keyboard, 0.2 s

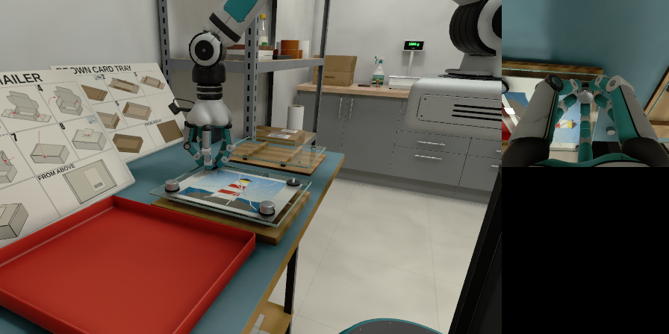R -91 252 734, 0 100 0, 97 0 26, 31, tips 0 -23 147, 22 -7 147, 14 19 146, -14 19 147, -22 -7 147. Base. Camera 315, 1 34 94, 100 -3 0

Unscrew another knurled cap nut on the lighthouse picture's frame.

> x9 thumb 0 2 0 index -2 0 0 middle -1 -2 0 ring 1 -1 0 little 1 1 0
